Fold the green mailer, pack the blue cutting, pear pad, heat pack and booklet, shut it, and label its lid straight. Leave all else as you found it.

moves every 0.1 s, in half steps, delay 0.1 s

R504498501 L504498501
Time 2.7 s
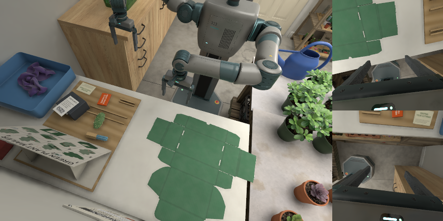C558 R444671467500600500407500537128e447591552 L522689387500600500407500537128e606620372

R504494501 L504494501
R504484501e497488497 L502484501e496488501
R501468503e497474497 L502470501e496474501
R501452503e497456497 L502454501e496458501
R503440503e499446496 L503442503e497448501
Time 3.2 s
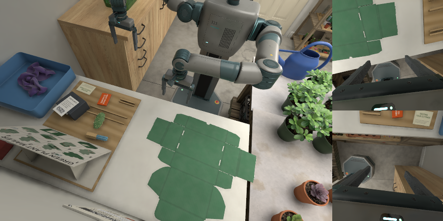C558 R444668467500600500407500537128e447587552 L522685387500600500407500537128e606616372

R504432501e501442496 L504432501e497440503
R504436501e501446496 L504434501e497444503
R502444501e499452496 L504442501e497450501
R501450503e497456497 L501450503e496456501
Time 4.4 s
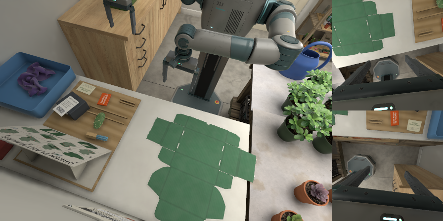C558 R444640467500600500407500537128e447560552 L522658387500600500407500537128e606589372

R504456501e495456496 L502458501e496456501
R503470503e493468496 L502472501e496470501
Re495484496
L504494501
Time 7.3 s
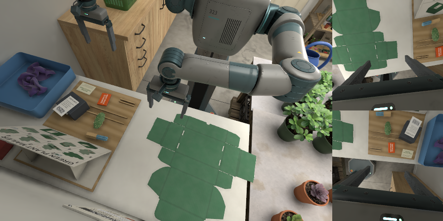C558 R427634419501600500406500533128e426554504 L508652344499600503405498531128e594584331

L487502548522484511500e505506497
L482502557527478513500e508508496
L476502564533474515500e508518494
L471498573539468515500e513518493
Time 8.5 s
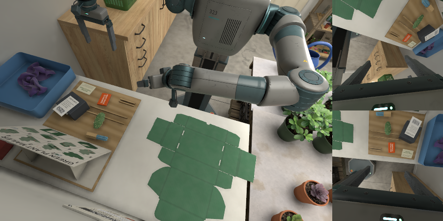C558 R428634420500600500406500533128e427554504 L489641379457567561414490450128e603590327

L441412515593426492500e535534490
L440412490598422487500e535540490
L442418463604420483500e537542489
L447428435610418478500e537538491
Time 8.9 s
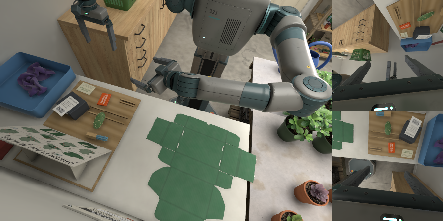C558 R428634420500600500406500533128e426554504 L479627379432535564445532423128e609595326

L453448410613418473500
L463468385614418471500
L476494369617416468500
L493526357618416466500
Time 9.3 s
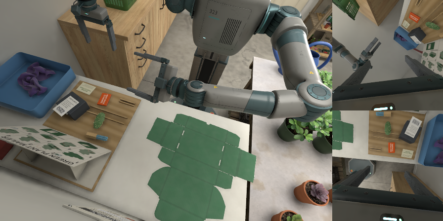C558 R428634420500600500406500533128e426554504 L471620362410514540490585448128e616600324

L512558351618416464500
L532590353617416461500
L553618359616414459500e538536499
L575640375614414458500e542538501
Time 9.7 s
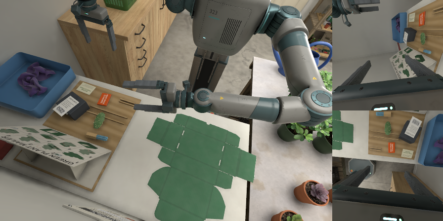C558 R428634420500600500406500533128e426554504 L474633336402521504521596518128e624605324

L597656392612412458500e537532501
L612654412606412462500e539528502
L619644429599412466500e533520502
L624630447589414470500e535520503
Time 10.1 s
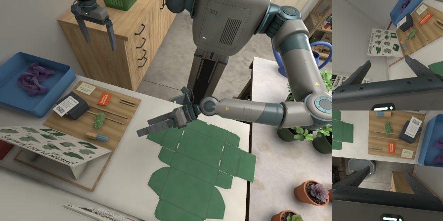C558 R428634420500600500406500533128e426554504 L491659319415549479513558580128e631611324

L627620463582416472500e530518503
L631614478575418474500e530516503
L633606492569420474500e526516504
L633596504563422472500e524512503
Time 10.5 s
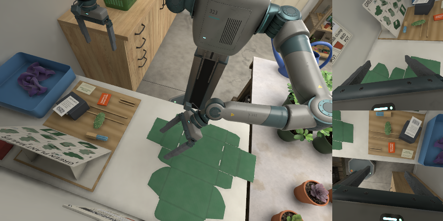C558 R428634420500600500406500533128e426554504 L512679314438573471475516595128e637615325

L632584512557426472500e524510503
L627574521549430471500e524510503
L621564528543436472500e520512504
L613554534538440474500e518510504
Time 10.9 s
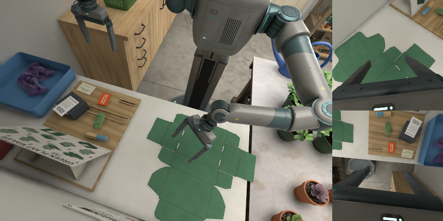C558 R428634420500600500406500533128e426554504 L534693316463590476438495578128e642617326

L606544536533444475500
L598536535529450476500
L587528532524456476500
L574520530519464479500
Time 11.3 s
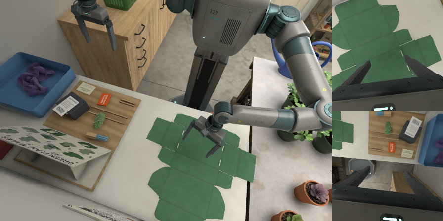C558 R428634420500600500406500533128e426554504 L551700322483597484416494554128e646619326

L565516527516468482500
L553512523513474485500
L542508520510480488500
L531504514507486492500
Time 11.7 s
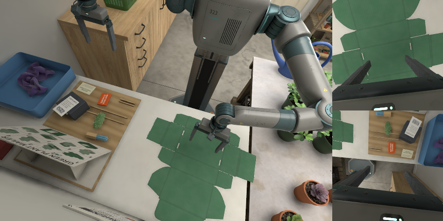C558 R428634420500600500406500533128e426554504 L560703326494599490408498539128e648620327

L520502510
L511500506501496496500
hold
hold
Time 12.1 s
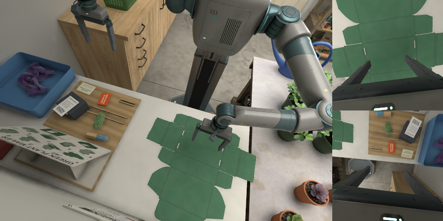C558 R428634420500600500406500533128e426554504 L562703327497600492407500536128e648620327

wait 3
L504498501
hold
L504496501
hold
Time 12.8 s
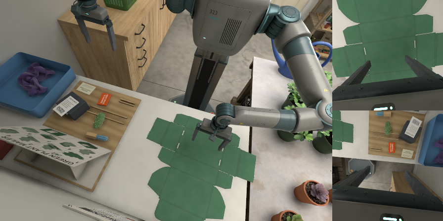C558 R428634420500600500406500533128e426554504 L563703327497600492407500536128e648620327

hold
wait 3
R500500500
R496502499498502499500
R493506496496504499500e490518497
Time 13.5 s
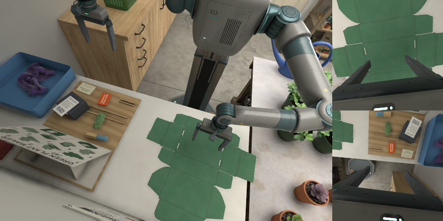C558 R427634419501600500406501533128e426555504 L563703327497600492407500536128e648620327

R490510493494506498500e487528500
R484514491494508498500e484534499
R481518488492510498500e482542496
R476522484492512498500e480548498
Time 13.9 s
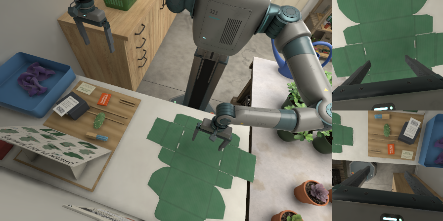C558 R424636418502600497407503537128e424560505 L563703327497600492407500536128e648620327

R474526481490514497500e479558500
R471532478491516495500e478564497
R469536473489516494500e477572495
R468542469489516494500e475580492
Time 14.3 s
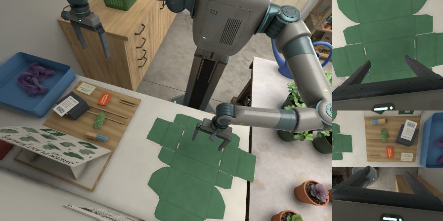C558 R419642414504599491411508545128e421570505 L563703327497600492407500536128e648620327

R467548464489518494500e475590488
R468554461489520494500e476596484
R470562457490520493500e477600474 L503500503
R471566451490520493500e479604468
